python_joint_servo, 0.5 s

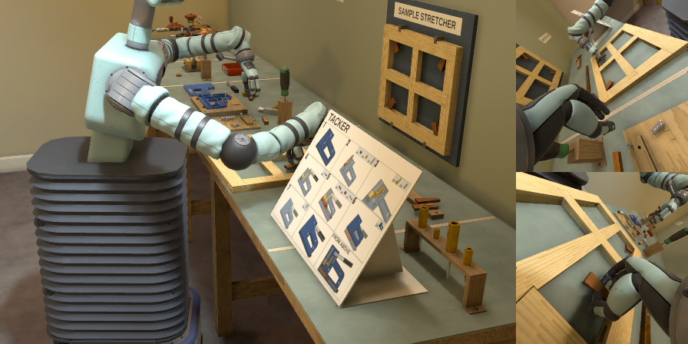R joints 70 36 -46 78 126 -99 -36, 532 -58 9, 0 0 -100, -39 92 0, 7, tips 15 25 91, 15 52 92, 5 37 57. L joints 3 82 21 121 131 -83 -8, 408 339 123, 0 0 -100, -50 87 -1, 13, tips 13 -26 105, 18 -52 105, 4 -52 105. Torso joints 154. Base. Camera 374 -1782 693, 3 93 -37, 100 -3 0
right.servo_j([1.220, 0.621, -0.798, 1.359, 2.196, -1.724, -0.631])
right.gripper.move(0.007)
right.move_thumb(0.015, 0.025, 0.091)
right.move_index(0.015, 0.052, 0.092)
right.move_middle(0.005, 0.037, 0.057)
left.servo_j([0.054, 1.433, 0.367, 2.108, 2.287, -1.451, -0.145])
left.gripper.move(0.013)
left.move_thumb(0.013, -0.026, 0.105)
left.move_index(0.018, -0.052, 0.105)
left.move_middle(0.004, -0.052, 0.105)
torso.move(0.154)
base.move(0.000, 0.000, 0.000)

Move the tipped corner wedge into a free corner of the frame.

right.servo_j([1.285, 0.661, -0.796, 1.403, 2.274, -1.764, -0.551])
right.gripper.move(0.005)
right.move_thumb(0.015, 0.026, 0.090)
right.move_index(0.015, 0.049, 0.091)
left.move_thumb(0.012, -0.026, 0.104)
